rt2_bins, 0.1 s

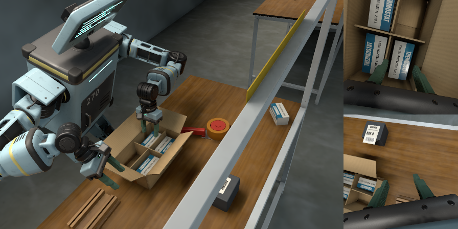R 441 -386 254, 49 14 -86, 27 -96 0, 58. L 362 -37 108, -3 -17 -98, -98 17 0, 58. Base. Camera 881 -793 967, -36 67 -65, 92 39 -10

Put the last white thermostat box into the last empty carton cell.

0 128 128 128 128 128 128 121 129 128 145 128 128 128 121 128 128 128
